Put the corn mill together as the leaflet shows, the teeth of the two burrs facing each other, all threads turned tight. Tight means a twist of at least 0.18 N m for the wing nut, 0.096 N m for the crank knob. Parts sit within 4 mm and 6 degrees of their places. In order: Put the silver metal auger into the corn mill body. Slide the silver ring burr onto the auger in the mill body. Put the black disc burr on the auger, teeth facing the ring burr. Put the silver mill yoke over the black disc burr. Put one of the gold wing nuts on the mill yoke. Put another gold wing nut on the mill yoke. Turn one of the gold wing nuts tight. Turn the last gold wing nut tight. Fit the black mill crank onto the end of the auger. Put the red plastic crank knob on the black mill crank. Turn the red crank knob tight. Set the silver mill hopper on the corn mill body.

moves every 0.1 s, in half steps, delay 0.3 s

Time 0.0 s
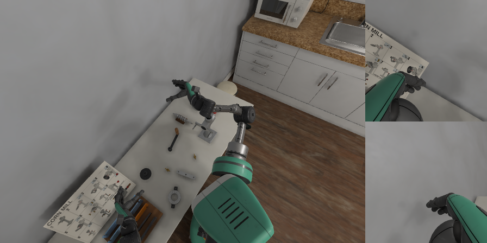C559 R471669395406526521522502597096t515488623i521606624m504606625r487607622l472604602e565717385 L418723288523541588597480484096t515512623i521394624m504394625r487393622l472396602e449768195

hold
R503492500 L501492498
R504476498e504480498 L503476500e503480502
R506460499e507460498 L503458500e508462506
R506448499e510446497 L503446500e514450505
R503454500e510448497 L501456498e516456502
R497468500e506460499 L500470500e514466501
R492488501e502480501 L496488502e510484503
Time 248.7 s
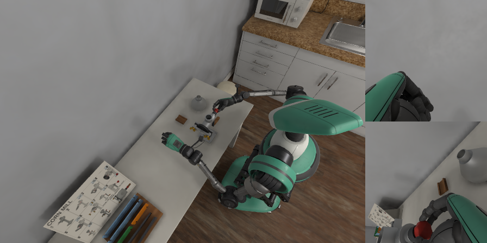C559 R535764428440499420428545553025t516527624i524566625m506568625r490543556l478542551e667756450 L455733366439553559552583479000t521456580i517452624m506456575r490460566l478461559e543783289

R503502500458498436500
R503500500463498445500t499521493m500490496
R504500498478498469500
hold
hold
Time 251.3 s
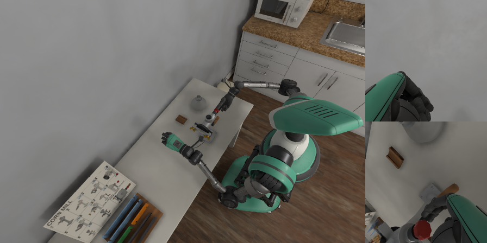C559 R535764428440500420478596516046t515517624i524578626m507577626r490540563l478540557e655751456 L455733366439553559552583479000t521456580i517452624m506456575r490460566l478461559e543783289

R501502498522500531500
R501500498523500532500l501499501
R500498500523500532500
R501498498522500534500
R500500500522500534500
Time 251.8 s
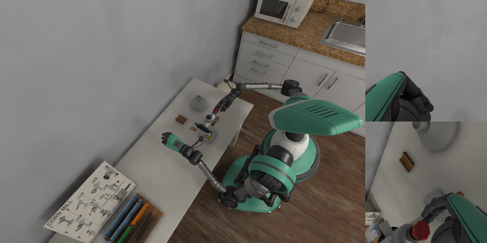C559 R536765428441501419464589527046t515516624i524578626m507577626r490540566l478540559e659751455 L455733366439553559552583479000t521456580i517452624m506456575r490460566l478461559e543783289

R502500501522500534500
R500500500523500532500
R500498500522502531500
R500498497521500533500
R501498498522500534500
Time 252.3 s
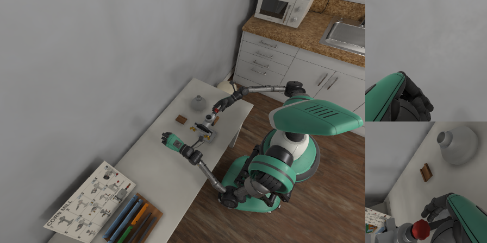C559 R536765428441501419441568543046t515516624i524578626m507577626r490540566l479539559e664753452 L455733366439553559552583479000t521456580i517452624m506456575r490460566l478461559e543783289

R501500498522500534500
R500500500523500532500
R498500499522500534500
R498500499522500534500
R501500498522500534500
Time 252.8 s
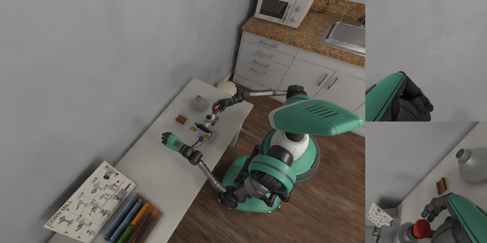C559 R536765428441501420425536556046t515516624i524578626m507577626r490540566l479539559e668759448 L455733366439553559552583479000t521456580i517452624m506456575r490460566l478461559e543783289

R501498498523500532500
R501500498523500532500
R500500500523500532500
R500500500522500534500
R500498500522500534500
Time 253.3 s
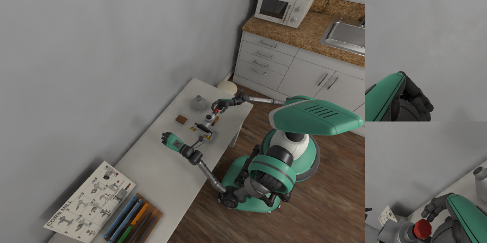C559 R536765428441500420420502559046t515516624i524578626m507577626r490540566l479539559e666775434 L455733366439553559552583479000t521456580i517452624m506456575r490460566l478461559e543783289

R500500500522500534500
R500498500523500532500
R500498497523500532500
R500498497523500532500
R500500500522500534500
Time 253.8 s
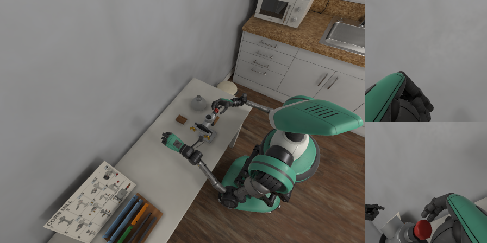C559 R536765428440500420424468556046t515516624i524578626m507577626r490540566l479539559e658787418 L455733366439553559552583479000t521456580i517452624m506456575r490460566l478461559e543783289

R500500500522500534500e460508483
R500500500523500532500
R500500500525500533500
R500500500523500532500e466498505
R500498500522498534500e473494517
